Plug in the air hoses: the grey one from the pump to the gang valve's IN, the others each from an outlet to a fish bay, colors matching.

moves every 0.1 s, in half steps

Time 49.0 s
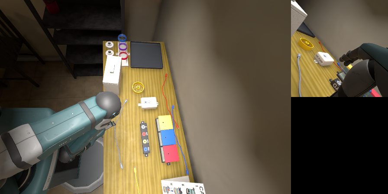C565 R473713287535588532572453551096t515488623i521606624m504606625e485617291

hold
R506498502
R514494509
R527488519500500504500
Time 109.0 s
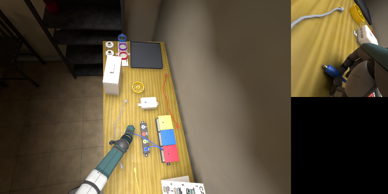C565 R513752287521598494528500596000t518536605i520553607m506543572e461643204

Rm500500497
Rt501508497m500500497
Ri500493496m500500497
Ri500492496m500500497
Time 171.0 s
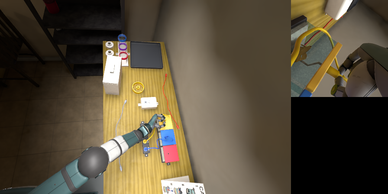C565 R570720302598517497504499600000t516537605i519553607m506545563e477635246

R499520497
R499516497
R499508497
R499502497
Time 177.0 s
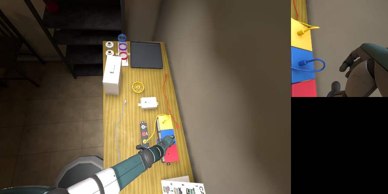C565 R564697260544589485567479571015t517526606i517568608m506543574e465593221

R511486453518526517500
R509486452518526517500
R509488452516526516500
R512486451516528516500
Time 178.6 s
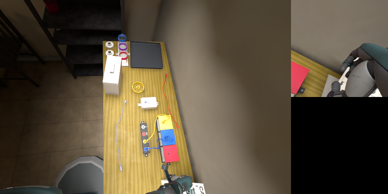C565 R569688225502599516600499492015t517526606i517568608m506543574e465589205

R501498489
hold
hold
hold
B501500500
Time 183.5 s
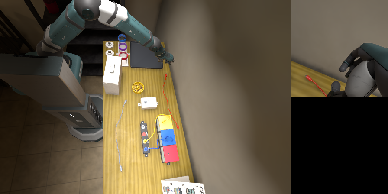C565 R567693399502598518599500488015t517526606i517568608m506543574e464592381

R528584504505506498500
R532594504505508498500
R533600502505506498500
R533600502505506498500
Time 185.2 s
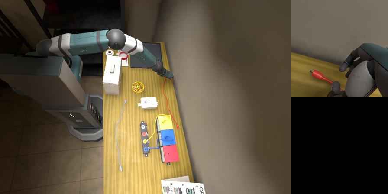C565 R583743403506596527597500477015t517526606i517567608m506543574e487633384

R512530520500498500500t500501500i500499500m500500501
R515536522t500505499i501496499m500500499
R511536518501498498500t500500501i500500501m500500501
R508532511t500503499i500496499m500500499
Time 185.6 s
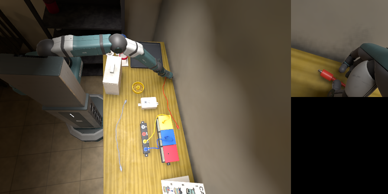C565 R586750407506596527598500479011t517529606i518565608m506543574e488642386

R503526506t500499500i500501500m500500501
R501522503t500499500i500501500
R500514500
hold
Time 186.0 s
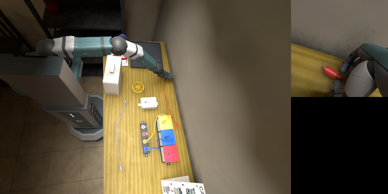C565 R586754407506596527598500479011t517528606i518566608m506543574e488647386

hold
Rt500504500i500495500
R498500499
hold
Rt500503500i501495500
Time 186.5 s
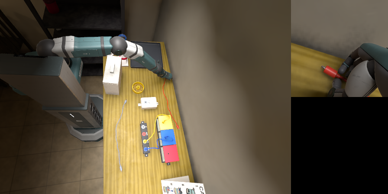C565 R586754407506596527598500479006t518532606i518561608m506543574e488646386

R499500502i501495500
Ri501495500
Rt500502500i500495500
Rt500503500i500495500
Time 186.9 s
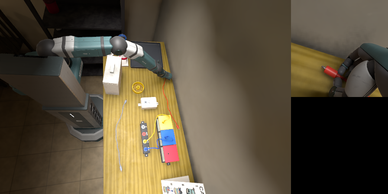C565 R586754407506596528598500479000t517534606i519556608m506543574e488646386

Ri500495500
Rt500502499i500497498
Rt501509495i502491494m500500497
Rt502516491i503485490
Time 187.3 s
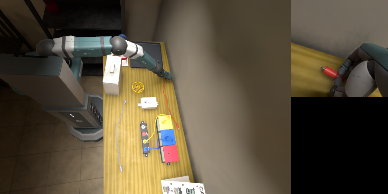C565 R586754407506596527598500479000t518536606i519553608m507543574e488646386

Rt502513493i503487492m500500497
Rt501508496i502492495m500500497
Rt500507497i501493496m500500497
Rm500500497
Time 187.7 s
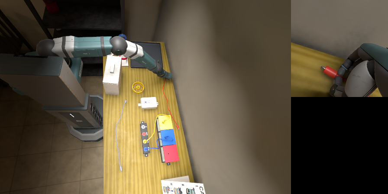C565 R586754407506596528598500479000t518536606i519552607m507544570e488646386

Rm500500497
hold
Rt501508496m500500497
hold
Rm500500497
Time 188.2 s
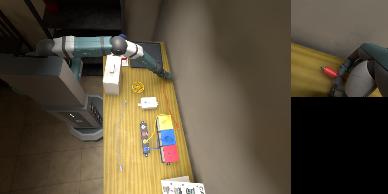C565 R586754407506596528598500479000t518536606i519552608m507544565e488646386

hold
hold
R500490500m500501499
R500476500
R500458500
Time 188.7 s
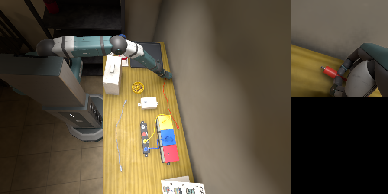C565 R586751407506596528598500479000t518536606i519552608m507544563e488644386

R498448499497496501500
R497438501494492499500
R496436500490488497500
R493436501485482494500
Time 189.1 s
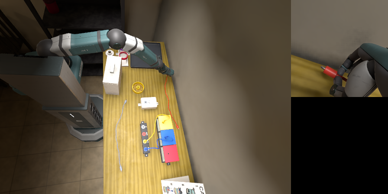C565 R586739407506597524599497484000t518536606i519552608m507545563e486633386

R488442500481476494500
R488448500478472494500
R488452500476472493500
R488454500477472492500
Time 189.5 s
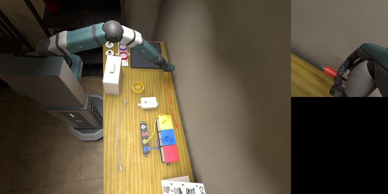C565 R583728406508599510600491504000t518536606i519552608m507545563e483622386

R487454502477472492500
R487454502477474492500
R490454501477474492500
R490454501477474492500
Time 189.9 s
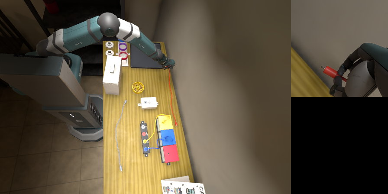C565 R581718406515599495596487526000t518536606i519552608m507545563e479614387

R488452500475474491500
R488448500475472491500
R488446500474474493500
R488444500476474493500
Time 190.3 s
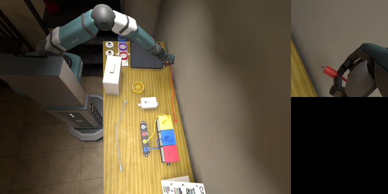C565 R579707406524595481588488547000t518536606i519552608m507545563e474605387

R487442502475474491500
R487438502475474491500
R487436499475476491500
R488434498475476491500
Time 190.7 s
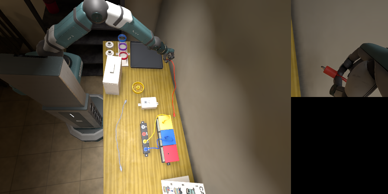C565 R577693405535588469576492564000t518536606i519552608m507545563e467597386

R488430500475476491500
R488426500474476490500
R488424500474476490500
R487424499473476492500
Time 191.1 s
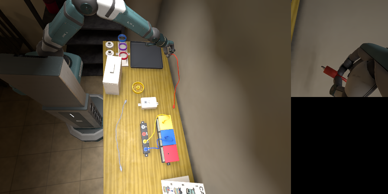C565 R575677405548578461562501578000t518536606i519552608m507545563e459589386

R487422499473476492500
R487422499474476490500
R488422500474478490500
R489424499474478490500
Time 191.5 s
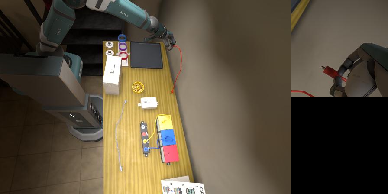C565 R572660405561566456548513587000t518536606i519552608m507545563e451582385

R489424499474478490500
R489432499475480491500
R489442499480484491500
R494458499485488494500
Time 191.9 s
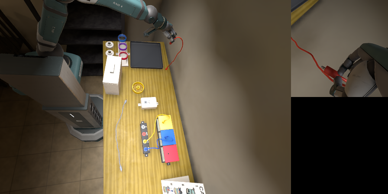C565 R570645405572553456536526590000t518536606i519552608m507545563e443577383

R497476498490494497500
R500488500497498498500
hold
R500500500
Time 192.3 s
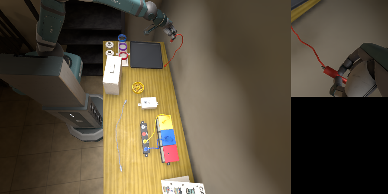C565 R570641405574550456534529590000t518536606i519552608m507545563e442577383

hold
hold
hold
hold
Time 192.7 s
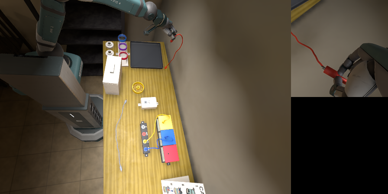C565 R570641405574550456534529590000t518536606i519552608m507545563e442577383

B498500500
B491500500
B480500500
B468500500
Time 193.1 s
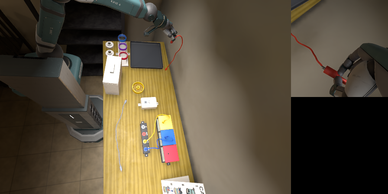C565 R570642402574550456534529590000t518536606i519552608m507545563e442577379

B457500500
B449500500
B442500500
B437500500
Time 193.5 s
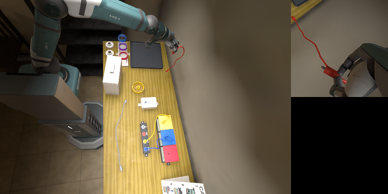C565 R571641380574550456534529590000t518536606i519552608m507545563e442577358

B433500500
B434500500
B436500500
B440500500
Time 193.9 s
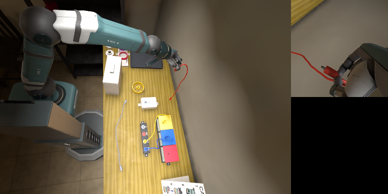C565 R571641351574550456534529590000t518536606i519552608m507545563e443577330

B446500500
B455500500
B464500500
B475500500
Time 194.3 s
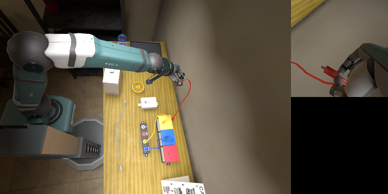C565 R572641331574550456534529590000t518536606i519552608m507545563e443577310

B488500500
hold
hold
R500500500
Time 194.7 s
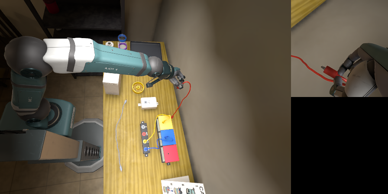C565 R572641329574550456534529590000t518536606i519552608m507545563e443577307

hold
hold
hold
hold
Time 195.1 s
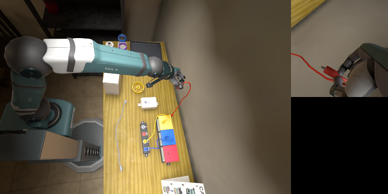C565 R572641328574550456534529590000t518536606i519552608m507545563e443577307

hold
hold
R496498511500498500500
R494498524500496500500
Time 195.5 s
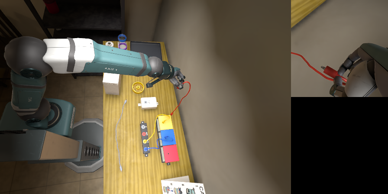C565 R572641329574550456534529590000t518536606i519552608m507545563e443576307

R489498544500492500500
R485502560500490500500
R483518564501488498500
R484536557502490497500
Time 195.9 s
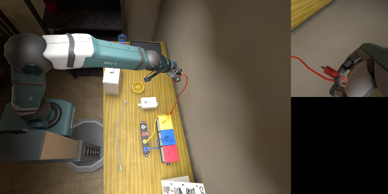C565 R569643340578550461528528592000t518536606i519552608m507545563e443577309

R488554537502492497500
R495564518500496496500
R495568504500498496500
R493570492502500497500
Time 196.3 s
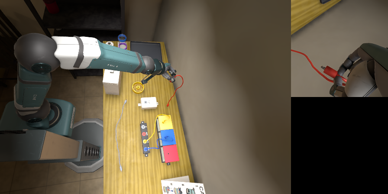C565 R567656345580548464525527593000t518536606i519552608m507545563e446579312

R483562472502504497500
R475556451501506498500
R469546437500508500500t501509496i502491495
R466540430500510500500t501508496i502492495
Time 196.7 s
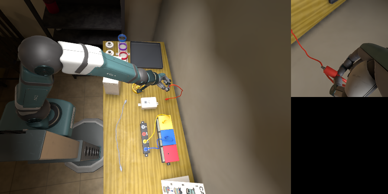C565 R563668336579547461530526592000t518536606i519552608m507545563e447579310

R467538429502512501500t501509496i502491495
R467538429502512501500t501508496i502492495
R467540429501512503500t501510495i502490494
R467544429501514503500t500508496i501492495
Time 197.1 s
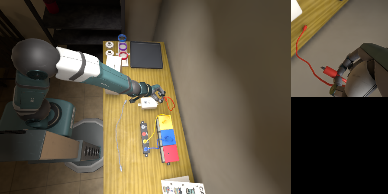C565 R555676321575548455538526589000t518536606i519552608m507545563e446578306

R468550430503514504500
R468556430504516505500
R468562430508518507500
R468568430509520508500
